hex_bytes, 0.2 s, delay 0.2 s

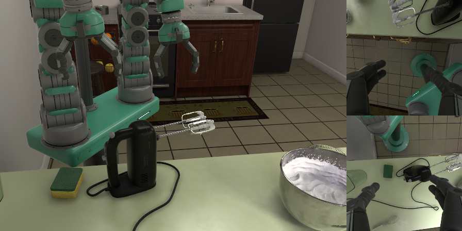R -185 276 731, 7 99 13, 98 -9 16, 106, tips 0 -62 146, 12 61 147, -12 61 147. L 27 353 963, 16 98 -8, -97 14 -17, 85, tips 0 55 146, 12 -47 147, -12 -47 147. Camera 612, 1 47 88, 100 -3 0

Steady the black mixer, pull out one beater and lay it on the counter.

7CF89688879A86D9A93368007F87FF8008047FC8008047FC8BA84582588B8939A09158007B9800800856800800856800
